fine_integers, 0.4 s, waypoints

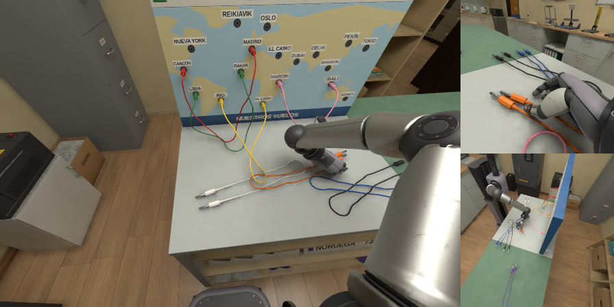R 460 -398 12, 32 -61 -72, -88 -47 0, 12, tips 13 22 105, 13 56 105, 5 36 63, -8 34 56. Base. Head -6 49. Camera 129 -10 489, 66 -6 -75, -10 -99 0
46031,-39828,1197,22324,-13450,8977,1161,1251,2217,10472,1311,5630,10524,517,3645,6257,-825,3390,5583,0,0,0,-1001,8504

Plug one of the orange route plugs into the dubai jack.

47548,-41342,1001,22333,-13451,8980,1193,1153,2093,10450,1300,5667,10529,514,3642,6264,-824,3390,5594,-1,-1,0,-996,8503
